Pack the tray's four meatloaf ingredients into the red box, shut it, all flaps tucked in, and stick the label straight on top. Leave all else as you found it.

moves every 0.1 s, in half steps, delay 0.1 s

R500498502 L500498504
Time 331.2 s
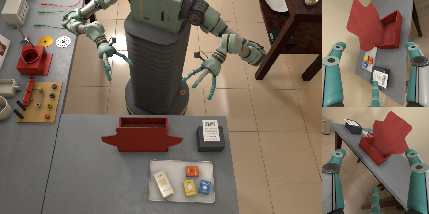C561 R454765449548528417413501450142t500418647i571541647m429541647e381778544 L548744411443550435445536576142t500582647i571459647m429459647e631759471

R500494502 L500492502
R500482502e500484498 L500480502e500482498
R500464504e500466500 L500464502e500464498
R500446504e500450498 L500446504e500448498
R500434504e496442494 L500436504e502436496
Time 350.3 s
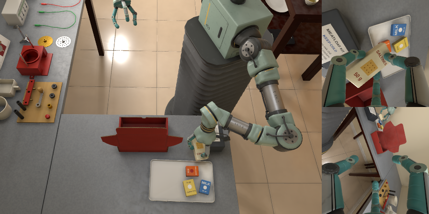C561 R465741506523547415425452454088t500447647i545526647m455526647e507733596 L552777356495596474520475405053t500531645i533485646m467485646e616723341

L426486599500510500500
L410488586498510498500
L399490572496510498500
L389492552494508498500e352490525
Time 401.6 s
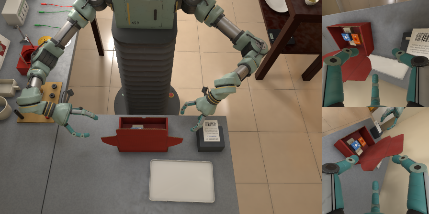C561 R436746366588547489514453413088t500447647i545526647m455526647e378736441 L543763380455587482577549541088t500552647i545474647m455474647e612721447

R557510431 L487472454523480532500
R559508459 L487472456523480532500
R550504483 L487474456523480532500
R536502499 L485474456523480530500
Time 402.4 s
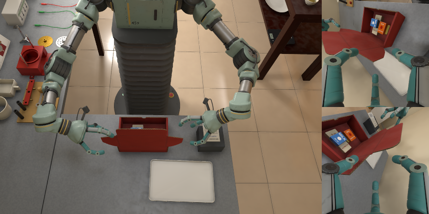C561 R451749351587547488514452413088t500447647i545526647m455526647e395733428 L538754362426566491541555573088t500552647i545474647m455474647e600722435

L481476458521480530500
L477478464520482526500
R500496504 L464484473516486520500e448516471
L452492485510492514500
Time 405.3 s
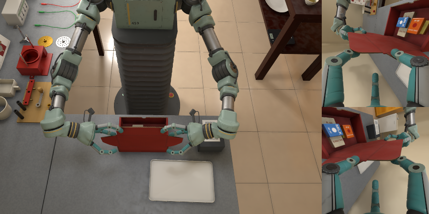C561 R461747352589545498534429439081t500450647i541524647m459524647e404732424 L515747352410544498534571561081t500550647i541475647m459476647e577728423

R508496528462478513500t500501500 L494494528462522487500i502501500
R508498526462478515500i503500500 L492498526462522485500t500499500i503501500
R508500524462480519500 L492500526462520481500
R508500524464482521500t500501500i501498500m501499500 L492500526462518479500i501502500m501501500
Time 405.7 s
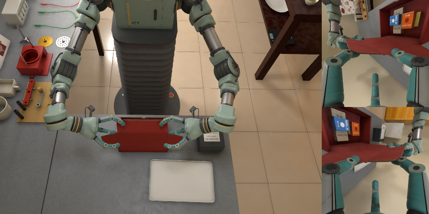C561 R463746357586551499547420462083t500450647i541526647m457525647e402735425 L514746357414551500547580538084t500551647i542474647m457475647e580729425

R508502526464484523500t500501500i502498500 L494502526462516479500t500496500i495505500m506504500
R508502526464484523500i501497500 L494502526462516477500t500492499i490508499m511506499
R506504524464486525500t500505499i495494499m506497499 L494504524462514475500t500490499i489509498m512507498
R506506520465490529500t500509499i490492499m511494498e502514506 L494506522464510471500i493507499m508504499
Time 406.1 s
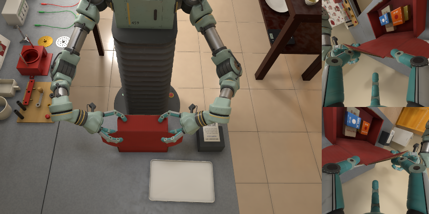C561 R464747362578563494562422489081t500451647i541526646m458524647e399738428 L513748361422563495562578511071t500547646i535477646m464479646e584731428

R506508518467492533500t500510499i489491499m512493498 L494508520467508469500t500496500i500503500m501501500
R506508518469494533500t500505500i495494500m506497500 L494508518469506467500t500503500i507499501m494497501
R506508514474494528500t500501500i501497500m499500500 L496508514472504472500t500506500i511497501m490495501
R504506512480496522500t500497500i505499500m495503501 L496506512480504478500t500507501i512497502m492495501
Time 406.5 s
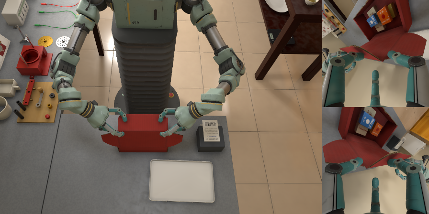C561 R464749364566573485575434505061t500459646i532522646m468518645e399739429 L512749364433573485574567494062t500542646i531479645m467481646e586731429

R502502506488498512500i506500501m495503501 L498504508488502488500t500506501i512497502
R500500504t500496501i507501501m495503501 Lt500505501i510499501m498498500
Ri506501501 Li508500500
Rt500496501i505501501 Li507501500
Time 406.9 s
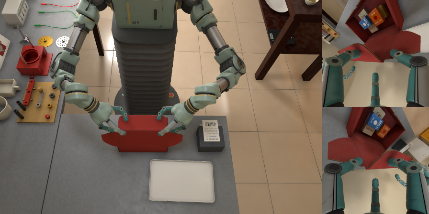C561 R465750365559578479580442512068t500457646i534522646m463521646e398740430 L512750365440577479580558487079t500548647i540474647m459476647e587730429

Rt500497500m498501500
R500498502498500502500i504500500 L500498502500500498500m499500500
R500496502494502506500m498501500 L500498502496500494500i504502500
R498496502490502514500t500497500i504500500m498501500 L500496502490498488500i503503500
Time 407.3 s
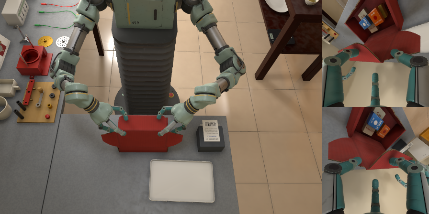C561 R465750365559578479581442512073t500455646i537524646m461522647e398740430 L512750365441578479580558487082t500549647i544474647m459476646e587730429

R498492504482504522500i504500500m498501500 L502494502482496478500t500498499i498503500m503502500
R496490506477506530500t500497500i504501500m498501500 L504490504474494472500t500493499i492505499m508504499
R496490506473508534500t500497500i504500500m498501500 L504490504473492466500t500491499i490506499m509505499
R498490506473506534500t500496500i505501501m497502500 L504492504473494466500t500494499m506503499
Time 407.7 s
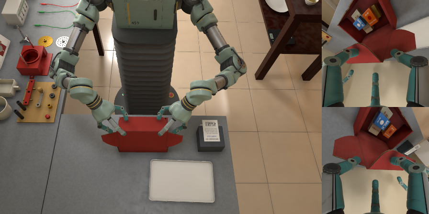C561 R464750365549582470587453515078t500452646i540525646m459524646e397739429 L512750365450582471587547484079t500547646i543474646m461477646e588728428

R500494500477498530500t500497500i505500501 L502494498477504470500t500499500i497503500m500501500
R500498492484486526500i505500501 L500498492482514476500t500504501i502501501m496498501
R500504484492476518500i504499500 L498504484490524484500t500509501i508497501m490494501
R498508480500472510500i503498500e524504490 L500508480498528490500t500508501i509497501
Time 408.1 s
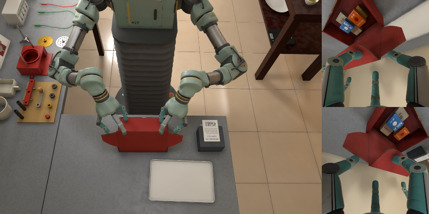C561 R463749365534584458594473521086t500449646i544527647m457525646e398736428 L513749364466585459594527478068t500543646i536477646m465480646e586725427

R494514482512482498500i502497500e520502492 L504514482512518502500t500506500i508497500m493496500
R490518484522494488500 L508518484522506512500i507499500
R486520488528506482500i499498500 L512520488530494519500i506501500
R486520492528514480500t500503500i497498500m502499500 L512522492532486519500t500497500i500503501m502501500
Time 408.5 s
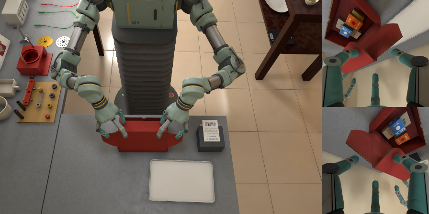C561 R462752361538587469591471530088t500449646i547527647m456525646e401735426 L514752360461587469590530469087t500551647i545473646m456475646e584725425

R490518498524524484500i496498500 L510520498526478512500t500496500i495504500m505503500
R494516504520532492500t500504500i496498500m503498500 L504516504520470506500t500493499i489507499m509505499
R498514510516538498500i496498500 L500514510514462500500t500491499i487508499m512507499
R502510514512540502500t500503500i495498500m503498500 L498512514512458498500t500490498i485509498m512507498
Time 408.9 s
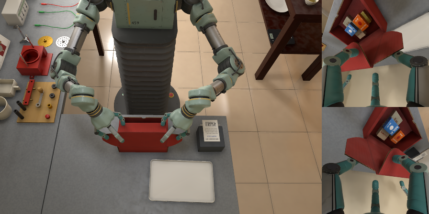C561 R461755360542588477591460513083t500452646i545525647m458524646e401735426 L516755360457588478590540485080t500547647i544475646m460477646e584725425

R506510516512542502500 L496510514512456498500t500496500i491504500m504502500
R508510516512542500500t500506499i493496499m507496499 L492510514512456498500
R512512514512542498500t500518497i480488495m521488495 L486512512510456500500
R514512514510542496500t500527493i469482489m531482488e510510498 L482512512508458502500e488508498
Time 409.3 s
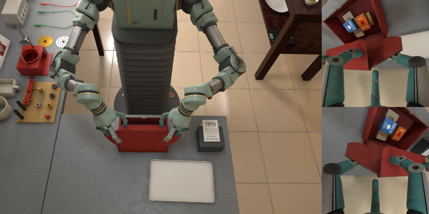C561 R461757362534590474591461486075t500454646i540523647m461522646e399734426 L516758362465590475591539512065t500541646i539481646m469482645e584723425

R518508512506536492500t500519496i477488494m520488494 L478510514506462506500
R520506512502528490500t500506499i490496498m503498500 L478506516504472512500t500493499i493503499m505503499
R520500514498514482500t500509499i493498500m501500503 L480502518500486518500t500491499i492504499m507504499
R518500516498502476500i496501501 L486500518500498524500t500490499i492505499m508505499
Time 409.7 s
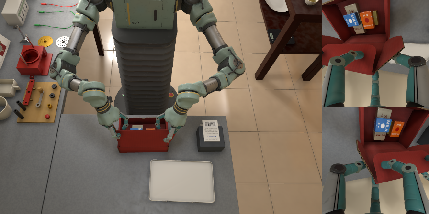C561 R463760364531590470584459464031t500471643i522510641m483509640e400736427 L513760363469590471585540534062t500542646i533481646m468482646e583724425

Rt500506500i500504503m502500501 L490498514500502520500t500499501i504498501m495497501
R508498506500496490500t500500502i504507504m501501501 L494496506500502512500
R508498504500498496500t500497502i506509504m499502501
Rt500496501m497503501
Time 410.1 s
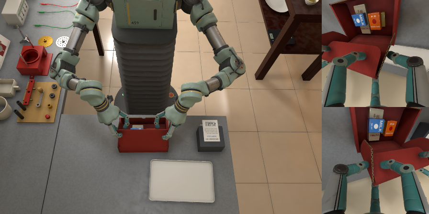C561 R465760365540587470579451464032t500474645i522510644m480510644e398740429 L511760365460587471580549535057t500539647i531482646m470482646e586728428

R506500502t500497501m497503501
Rt500498501i501503501m497503501
R500498502500500500500i501501500m497502501 L500498502500500500500
Rt500501500
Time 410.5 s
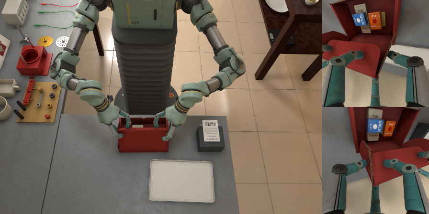C561 R465760366541586470579450464042t500470646i527515646m477513645e398740430 L512760365459586471579549535062t500540647i534481646m466481646e586728428

Lt500499500
hold
hold
R504500508498490488500t500501500 L498498510498508514500
